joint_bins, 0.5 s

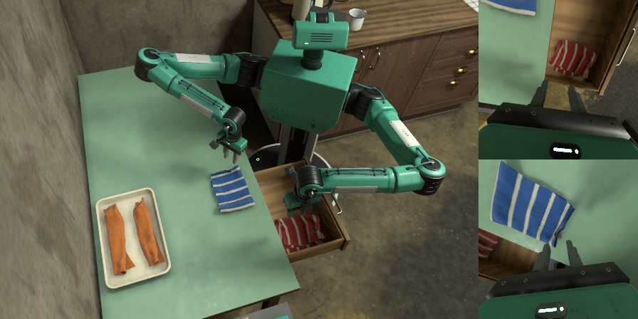R joints 118 49 -112 137 99 -78 98, 398 -190 894, 6 -2 -100, -26 -97 0, 33. L joints 103 35 -93 101 103 -90 -74, 567 120 943, -2 -5 -100, -63 77 -3, 42. Torso joints 499. Base. Camera 1273 153 2139, -57 -20 -80, -36 93 2

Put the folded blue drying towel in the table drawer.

125 118 129 130 119 130 70 95 122 100 128 131 127 143 158 97 128 128 128 128
